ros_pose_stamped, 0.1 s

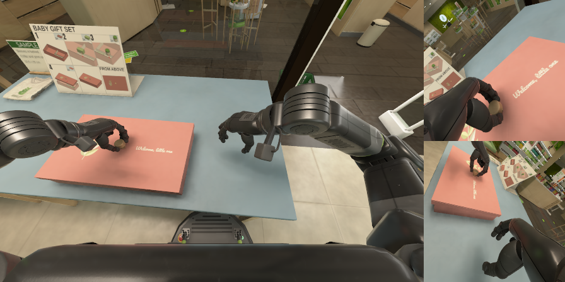R 340 -70 143, 0 1 -100, 61 79 1, 56, tips 15 11 124, 23 82 125, 6 82 125, -10 40 66, -22 39 60. L 367 318 100, 1 -1 -100, -97 25 -1, 23, tips 14 -27 124, 24 -64 125, 5 -66 125, -10 -43 56, -22 -42 51. Base. Head 0 52. Camera 109 1 517, 54 0 -84, 0 -100 0
right_pose: {position: {x: 0.3395, y: -0.0695, z: 0.1429}, orientation: {x: -0.325, y: -0.946, z: -0.004, w: 0.001}}
right_gripper: {position: 0.0563}
right_thumb: {thumb_x: 0.0149, thumb_y: 0.0109, thumb_z: 0.1243}
right_index: {index_x: 0.0234, index_y: 0.0820, index_z: 0.1252}
right_middle: {middle_x: 0.0062, middle_y: 0.0823, middle_z: 0.1249}
right_ring: {ring_x: -0.0101, ring_y: 0.0405, ring_z: 0.0665}
right_little: {little_x: -0.0215, little_y: 0.0387, little_z: 0.0599}
left_pose: {position: {x: 0.3671, y: 0.3178, z: 0.1005}, orientation: {x: 0.613, y: -0.790, z: 0.008, w: 0.001}}
left_gripper: {position: 0.0231}
left_thumb: {thumb_x: 0.0144, thumb_y: -0.0269, thumb_z: 0.1245}
left_index: {index_x: 0.0237, index_y: -0.0639, index_z: 0.1252}
left_middle: {middle_x: 0.0054, middle_y: -0.0661, middle_z: 0.1248}
left_ring: {ring_x: -0.0100, ring_y: -0.0433, ring_z: 0.0558}
left_little: {little_x: -0.0220, little_y: -0.0418, little_z: 0.0506}
base: {forward: 0.0000, left: 0.0000, turn_left: 0.000}
head: {pan: -0.002, tilt: 0.909}

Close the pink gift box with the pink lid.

right_pose: {position: {x: 0.3396, y: -0.0696, z: 0.1428}, orientation: {x: -0.325, y: -0.946, z: -0.004, w: 0.001}}
right_gripper: {position: 0.0568}
right_thumb: {thumb_x: 0.0149, thumb_y: 0.0110, thumb_z: 0.1243}
right_index: {index_x: 0.0234, index_y: 0.0822, index_z: 0.1252}
right_middle: {middle_x: 0.0061, middle_y: 0.0825, middle_z: 0.1250}
right_little: {little_x: -0.0211, little_y: 0.0392, little_z: 0.0595}
left_pose: {position: {x: 0.3671, y: 0.3182, z: 0.0984}, orientation: {x: 0.612, y: -0.791, z: 0.009, w: 0.001}}
left_gripper: {position: 0.0081}
left_thumb: {thumb_x: 0.0144, thumb_y: -0.0529, thumb_z: 0.1156}
left_index: {index_x: 0.0212, index_y: -0.0495, index_z: 0.1206}
left_middle: {middle_x: 0.0060, middle_y: -0.0535, middle_z: 0.1197}
left_ring: {ring_x: -0.0102, ring_y: -0.0435, ring_z: 0.0556}
left_little: {little_x: -0.0216, little_y: -0.0418, little_z: 0.0506}
